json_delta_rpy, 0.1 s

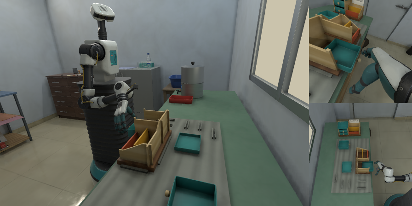R 401 -397 53, 42 0 -91, 0 -100 0, 96, tips 15 -19 119, 21 112 120, 4 113 122, -13 114 117, -28 111 98. Base. Camera 770 -1023 411, -33 89 -32, 94 33 -5

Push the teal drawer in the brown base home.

{"arm": {"position": {"x": 6.3, "y": 3.2, "z": 0.0}}}
